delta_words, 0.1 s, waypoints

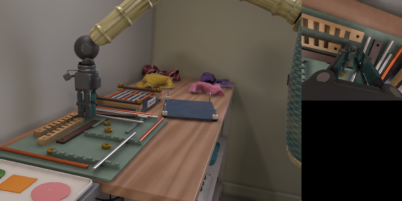R -220 322 1073, 0 100 1, 33 -1 94, 20. Base. Camera 366, 1 24 97, 100 -5 0

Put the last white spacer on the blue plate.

R right 1 up 18 away 1 tipaway 0 close 7 B500500500
